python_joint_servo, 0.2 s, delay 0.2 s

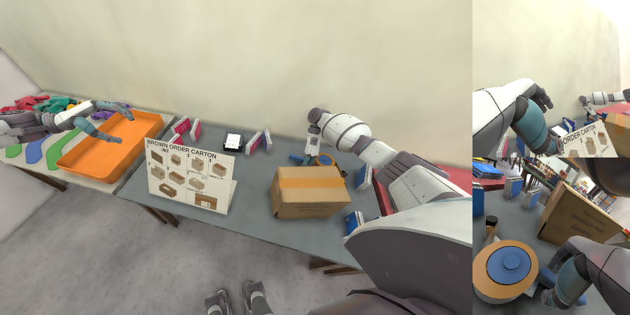R joints 48 51 -43 61 84 -108 -144, 556 -547 36, 1 0 -100, -82 57 -1, 50, tips 21 23 153, 30 93 155, 6 93 155. L joints 106 66 -117 90 5 53 109, 646 269 385, -20 -75 -63, -63 59 -50, 70, tips 21 -13 154, 30 -103 154, 6 -103 155. Torso joints 555. Base. Head -14 52. Camera 119 -19 769, 60 -15 -78, -25 -97 0
right.servo_j([0.836, 0.885, -0.756, 1.066, 1.460, -1.879, -2.515])
right.gripper.move(0.050)
right.move_thumb(0.021, 0.023, 0.153)
right.move_index(0.030, 0.093, 0.155)
right.move_middle(0.006, 0.093, 0.155)
left.servo_j([1.849, 1.150, -2.046, 1.565, 0.083, 0.921, 1.896])
left.gripper.move(0.070)
left.move_thumb(0.021, -0.013, 0.154)
left.move_index(0.030, -0.103, 0.154)
left.move_middle(0.006, -0.103, 0.155)
torso.move(0.555)
base.move(0.000, 0.000, 0.000)
head.move(-0.251, 0.902)

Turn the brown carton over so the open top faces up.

right.servo_j([0.889, 0.954, -0.831, 1.148, 1.556, -1.887, -2.456])
right.move_thumb(0.022, 0.023, 0.153)
left.servo_j([1.847, 1.150, -2.046, 1.565, 0.084, 0.921, 1.895])
left.move_thumb(0.021, -0.012, 0.153)
head.move(-0.253, 0.902)
